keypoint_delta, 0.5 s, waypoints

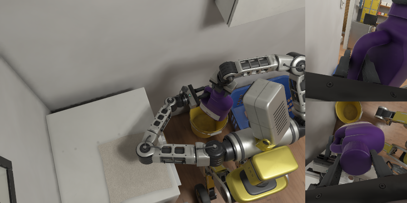R 292 1263 604, 3 100 4, 79 0 -61, 57. L 260 1374 660, 93 1 37, 37 1 -93, 24. Camera 1475, -2 92 40, 100 2 0

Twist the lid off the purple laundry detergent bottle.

R501498497490500417490500568 L503499504492493517511496472
